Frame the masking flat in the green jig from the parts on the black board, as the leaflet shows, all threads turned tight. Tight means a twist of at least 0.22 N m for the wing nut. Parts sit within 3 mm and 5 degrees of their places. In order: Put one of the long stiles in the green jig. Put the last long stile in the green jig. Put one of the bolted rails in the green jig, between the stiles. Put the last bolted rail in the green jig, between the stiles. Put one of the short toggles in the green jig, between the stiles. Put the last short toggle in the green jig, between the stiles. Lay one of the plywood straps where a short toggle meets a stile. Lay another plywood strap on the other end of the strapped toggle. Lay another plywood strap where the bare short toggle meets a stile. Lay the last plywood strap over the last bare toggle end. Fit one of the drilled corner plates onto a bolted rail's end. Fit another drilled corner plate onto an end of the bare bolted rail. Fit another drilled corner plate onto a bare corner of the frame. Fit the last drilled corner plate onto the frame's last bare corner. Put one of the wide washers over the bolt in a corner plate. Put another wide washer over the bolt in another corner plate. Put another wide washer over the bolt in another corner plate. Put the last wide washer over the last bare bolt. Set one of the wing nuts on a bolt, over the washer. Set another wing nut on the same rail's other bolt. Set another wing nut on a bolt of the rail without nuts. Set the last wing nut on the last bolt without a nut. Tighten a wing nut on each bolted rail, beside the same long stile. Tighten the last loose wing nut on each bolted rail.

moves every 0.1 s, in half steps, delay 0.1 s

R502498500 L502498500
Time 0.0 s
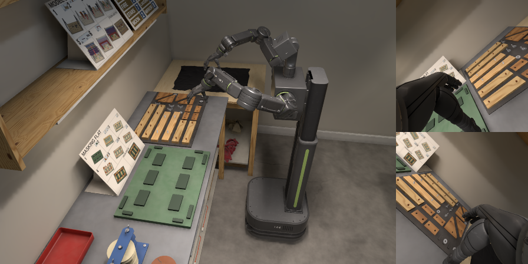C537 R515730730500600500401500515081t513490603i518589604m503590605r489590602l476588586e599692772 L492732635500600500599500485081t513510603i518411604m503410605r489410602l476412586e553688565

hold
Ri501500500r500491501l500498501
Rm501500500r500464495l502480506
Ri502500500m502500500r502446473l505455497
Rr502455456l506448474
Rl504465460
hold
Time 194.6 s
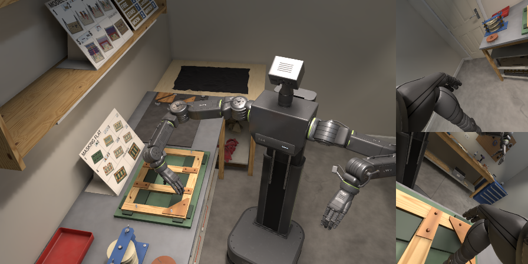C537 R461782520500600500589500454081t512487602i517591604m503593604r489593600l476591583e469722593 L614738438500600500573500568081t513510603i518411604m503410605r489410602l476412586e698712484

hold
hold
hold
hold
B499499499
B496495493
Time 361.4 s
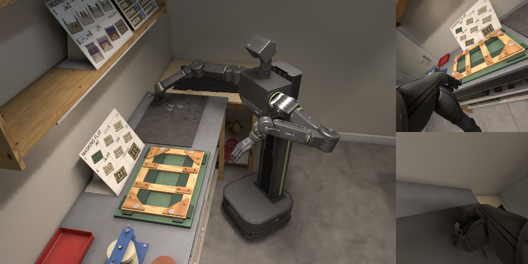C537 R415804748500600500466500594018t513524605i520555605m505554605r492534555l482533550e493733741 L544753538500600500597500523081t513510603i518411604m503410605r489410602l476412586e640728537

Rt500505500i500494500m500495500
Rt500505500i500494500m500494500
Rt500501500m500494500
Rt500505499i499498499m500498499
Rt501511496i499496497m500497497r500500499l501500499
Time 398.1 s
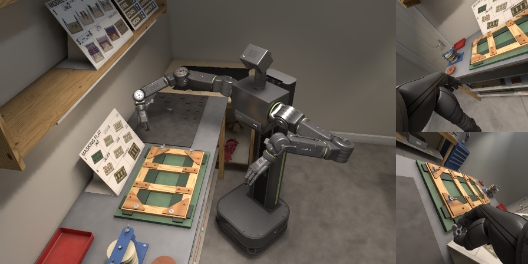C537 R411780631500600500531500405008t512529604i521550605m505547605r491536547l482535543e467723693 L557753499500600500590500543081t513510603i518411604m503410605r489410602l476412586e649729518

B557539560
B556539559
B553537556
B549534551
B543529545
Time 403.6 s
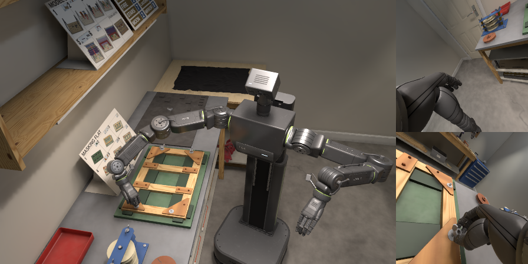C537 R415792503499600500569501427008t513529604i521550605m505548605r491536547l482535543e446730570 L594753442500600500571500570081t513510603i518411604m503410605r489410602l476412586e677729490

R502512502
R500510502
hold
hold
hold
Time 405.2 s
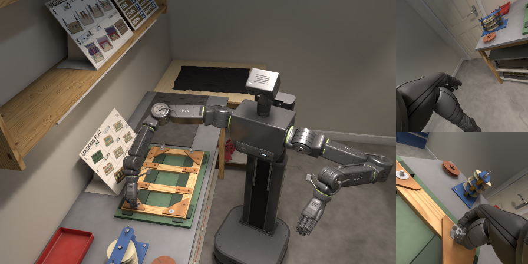C537 R415794504499600502485502401007t512530604i520551606m505548605r491536547l482535543e445722589 L595753442500600500571500570081t513510603i518411604m503410605r489410602l476412586e677729490

R506500501498598500500e499514506
R504500502496604502500e497526494
R502498502498622502500i498487495
R502498502498638504500
R502500500498650504500
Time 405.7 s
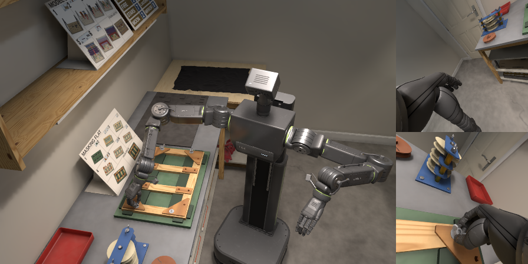C537 R416794504502600502422502437007t512530604i521550606m505548605r491536547l482535543e445723590 L594753442500600500571500570081t513510603i518411604m503410605r489410602l476412586e676729490

R502498500498648504500e509498387
R502498500500628504500e515486388
R504498500502598504500t506514496e518478402
R502498500502558502500
R502498502
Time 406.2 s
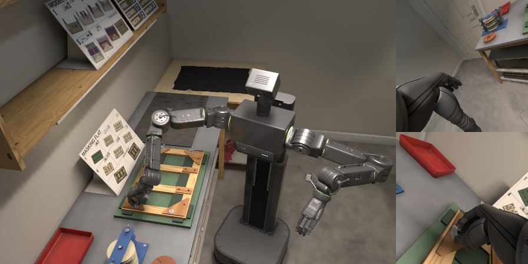C537 R416794504501600500402501521007t511529605i521549605m505547605r491536547l482535543e446722571 L595753442500600500571500570081t513510603i518411604m503410605r489410602l476412586e676729490

hold
hold
hold
Rt506513495i497490496m500497499
Rt503506498i498496498m500499499
R502498502500502500500t500499500i500501500m500501500
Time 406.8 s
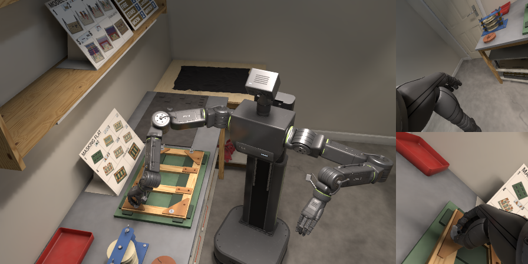C537 R416794504501600500404501528007t512529605i521549605m505547605r491536547l482535543e447721568 L594753442500600500571500570081t513510603i518411604m503410605r489410602l476412586e676729490

hold
Rt500498500i501501500m500502500
R500500502t500498500i500502500m500502500
Rt500496500i500503500m500504500
Rt501492500i499509500m500510500r500500501l500499503
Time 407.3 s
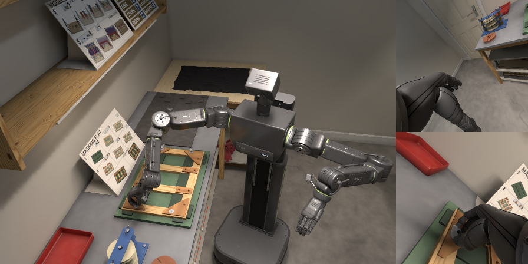C537 R416794504501600501404501529012t511526605i522552605m505550605r491536547l482535543e447721567 L595753442500600500571500570081t513510603i518411604m503410605r489410602l476412586e676729490

Ri499507500r500498505
Rr500499504l501498505
Rl500500503
Rr500498503l500500503
Rr500498503l500500501
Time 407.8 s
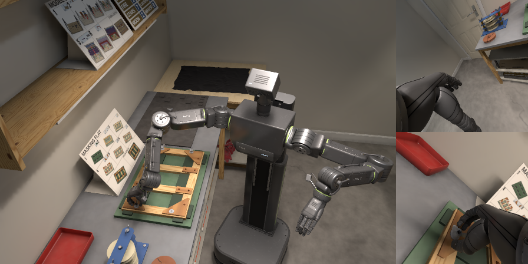C537 R416794504501600501404501529028t512519605i520559605m505560605r492535552l482534547e447721567 L595753442500600500571500570081t513510603i518411604m503410605r489410602l476412586e676729490

R500484502r500499503l500500501e502488498
R500466502l500500501e504470498
R508446519500488500500e499456528
R515432547500474500500r500501501
R524438582500456500500
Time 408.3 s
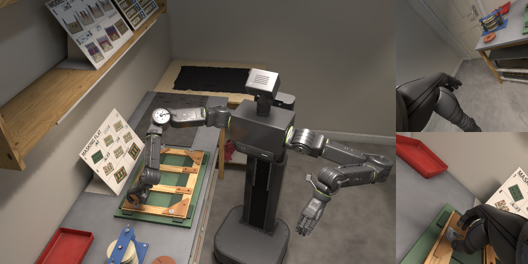C537 R417789505501600501403500526029t512519605i520559605m505560605r492533555l481534549e447717568 L594753442500600500571500570081t513510603i518411604m503410605r489410602l476412586e676729490

R533458609500442500500
R548480616500432500500
R563494610500426498500
R583498588500424498500
R601498566500424500500
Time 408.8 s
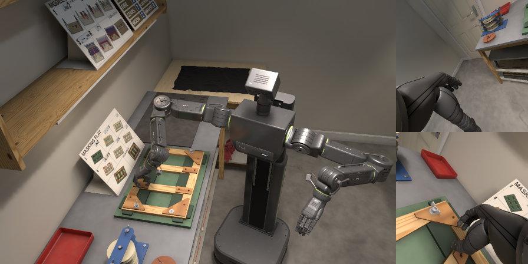C537 R425782526500600500401500483029t512519605i520559605m505560605r492534556l481534549e446718600 L594753442500600500571500570081t513510603i518411604m503410605r489410602l476412586e676729490

R615498547500424500500
R624498532500426500500
R611498523500436500500e528530558
R590498517500450500500
R559498510500468498500
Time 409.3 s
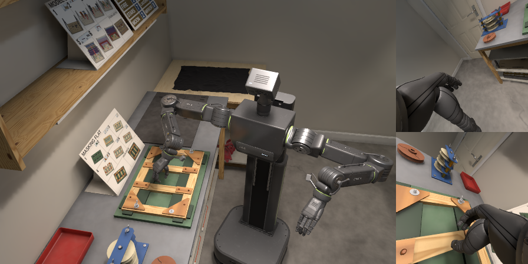C537 R447781533499600500422500438029t512519605i520559605m505560605r492534556l481534549e454730622 L595753442500600500571500570081t513510603i518411604m503410605r489410602l476412586e676729490

hold
hold
R504500504
hold
hold
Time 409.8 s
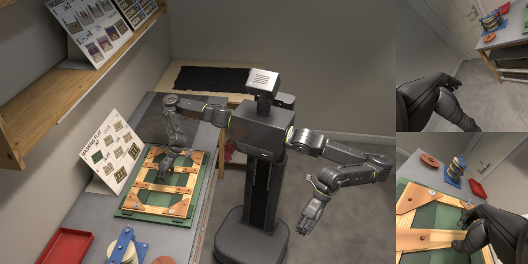C537 R453781534500600500428500430029t512519605i520559605m505560605r492534556l481534549e456731625 L594753442500600500571500570081t513510603i518411604m503410605r489410602l476412586e676728490

B500500498
B500500491
B499501478
B498502463
B498503450
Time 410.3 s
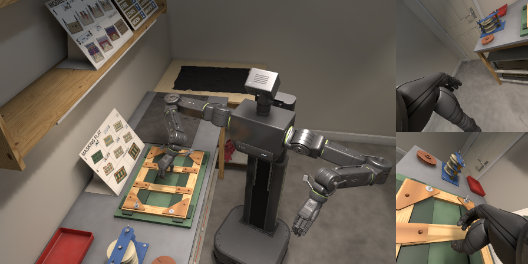C537 R452781540500600500425500433029t512519605i520559605m505560605r492534556l481534549e457731629 L589753441500600500574500567081t513510603i518411604m503410605r489410602l476412586e674729487

B498503439
B497504432
B497504427
B497504425
B497504425
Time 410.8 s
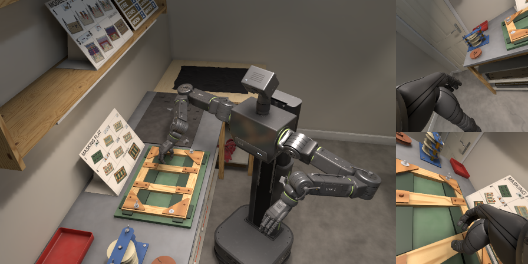C537 R449781571500600500412500453029t512519605i520559605m505560605r492534556l481534549e475731654 L559753442500600500588500547081t513510603i518411604m503410605r489410602l476412586e654729467

B497504430
B498503437
B498503447
B498502458
B499501472
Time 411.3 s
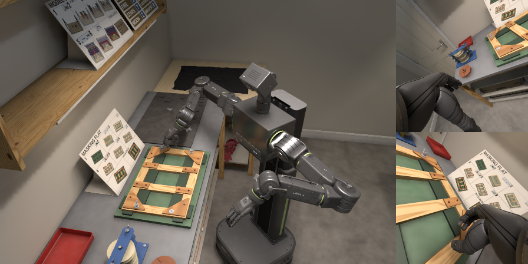C537 R454781600500600500403500475029t512519605i520559605m505560605r492534556l481534549e500731677 L531753450500600500597500526081t513510603i518411604m503410605r489410602l476412586e628728452

B499501487
hold
hold
hold
hold
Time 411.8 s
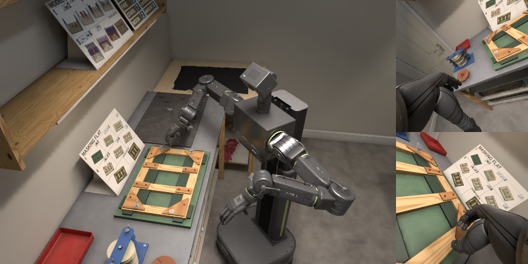C537 R456781604500600500402500478029t512519605i520559605m505560605r492534556l481534549e506731681 L527753452500600500597500522081t513510603i518411604m503410605r489410602l476412586e622729449

hold
R500500520500508500500
R496500543500518500500
R492500579500532500500
R487498608500544500500e573518529
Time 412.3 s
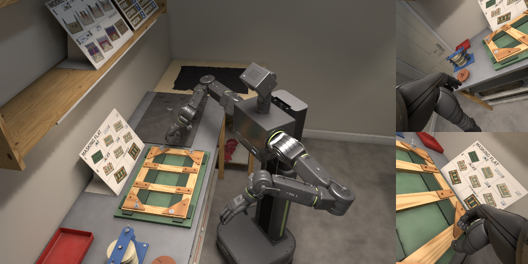C537 R455781608500600500401501484029t512519605i520559605m505560605r492534556l481534549e508732681 L527753451500600500597500522081t513510603i518411604m503410605r489410602l476412586e622729449

R485500630500552500500e581506528
R484500638500558500500e575486525
R482500644502560502500e568472521
R482498644502560502500e556456516
R483498646502560502500e545452512
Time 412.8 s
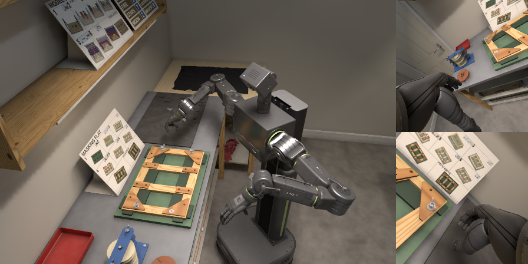C537 R452782634500600499402501521029t512519605i520559605m505560605r492534556l481534549e523732687 L527753452500600500597500522081t513510603i518411604m503410605r489410602l476412586e622728449

R483498646502560500500e535452507 Le500498498
R481498647502562500500e524460504
R481500647502562500500e516464502
R480498645502562502500e506468499
R483498646502560502500e500466498
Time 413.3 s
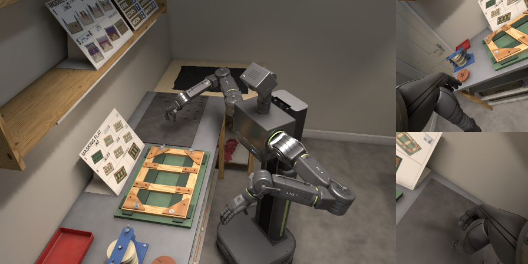C537 R448782664501600499420501560029t512519605i520559605m505560605r492534556l481534549e530724688 L527753452500600500597500522081t513510603i518411604m503410605r489410602l476412586e622728449

R483498646502560502500e485474495
R482498644502560502500
R482500644502560500500e467488493
R480500645502562502500e461494492
R480500645502562502500e449498489
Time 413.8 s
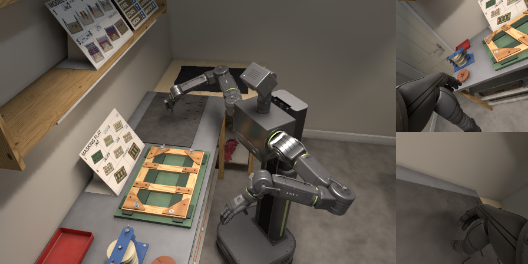C537 R444782693501600499451501587029t512519605i520559605m505560605r492534556l481534549e529719688 L527753452500600500597500522081t513510603i518411604m503410605r489410602l476412586e622728449

R480500645502562502500e442514488
R482508642502560500500
R483520634502556500500
R488550604502544500500
R493574567504528502500
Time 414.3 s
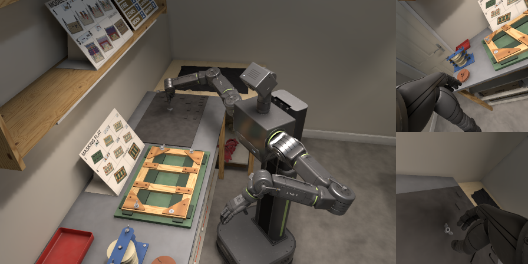C537 R440784722501600499491502600029t512519605i520559605m505560605r492534556l481534549e517721685 L527753452500600500597500522081t513510603i518411604m503410605r489410602l476412586e622728449

R497576534504516502500
R499560514
R500536504
hold
hold
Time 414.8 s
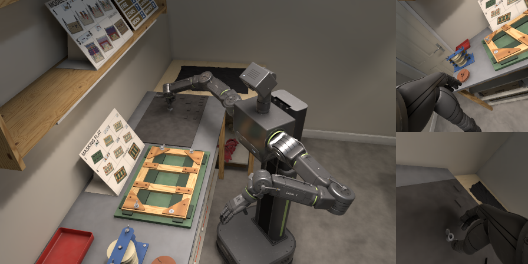C537 R439796728500600500501500600029t512519605i520559605m505560605r492534556l481534549e507726681 L527753452500600500597500522081t513510603i518411604m503410605r489410602l476412586e622728449

hold
hold
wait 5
R502516500
R502532500
R502542500
